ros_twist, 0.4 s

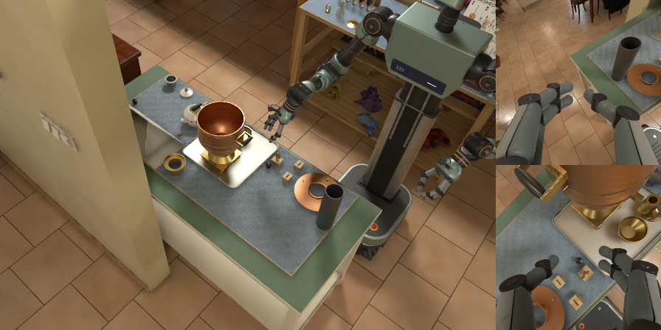R 539 -382 216, 43 -24 -87, -66 -74 -12, 59, tips 0 -38 146, 12 38 147, -12 38 147. L 511 264 377, 72 -26 -65, -52 -82 -24, 15, tips 0 17 146, 12 -16 147, -12 -15 147. Base. Camera 1608 329 1664, -48 -37 -80, -64 76 4

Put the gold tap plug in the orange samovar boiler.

right_twist: {linear: {x: -0.154, y: 0.058, z: -0.155}, angular: {x: -0.12, y: -0.42, z: 0.83}}
right_gripper: {position: 0.047}
right_thumb: {thumb_x: 0.000, thumb_y: 0.007, thumb_z: 0.001}
right_index: {index_x: 0.000, index_y: -0.012, index_z: -0.001}
right_middle: {middle_x: 0.000, middle_y: -0.012, middle_z: -0.001}
left_twist: {linear: {x: 0.000, y: 0.000, z: 0.000}, angular: {x: 0.00, y: 0.00, z: 0.00}}
left_gripper: {position: 0.015}
left_thumb: {thumb_x: 0.000, thumb_y: 0.000, thumb_z: 0.000}
left_index: {index_x: 0.000, index_y: 0.000, index_z: 0.000}
left_middle: {middle_x: 0.000, middle_y: 0.000, middle_z: 0.000}
cmd_vel: {linear: {x: 0.000, y: 0.000}, angular: {z: 0.000}}
